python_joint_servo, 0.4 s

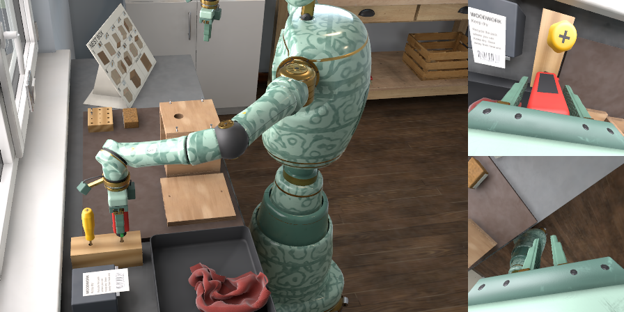R joints 131 66 -124 113 132 -98 72, 424 -341 287, 2 2 -100, 0 -100 -2, 20. L joints 91 69 -101 67 121 -90 45, 469 568 153, 0 0 -100, 37 -93 0, 70. Torso joints 368. Base. Camera 33 1634 1215, 10 -80 -59, -98 -17 6
right.servo_j([2.283, 1.144, -2.164, 1.966, 2.307, -1.717, 1.263])
right.gripper.move(0.020)
left.servo_j([1.590, 1.210, -1.763, 1.162, 2.117, -1.566, 0.779])
left.gripper.move(0.070)
torso.move(0.368)
base.move(0.000, 0.000, 0.000)

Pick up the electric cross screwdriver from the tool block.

right.servo_j([2.283, 1.143, -2.164, 1.965, 2.308, -1.718, 1.264])
left.servo_j([1.587, 1.207, -1.762, 1.153, 2.122, -1.565, 0.773])
left.gripper.move(0.035)
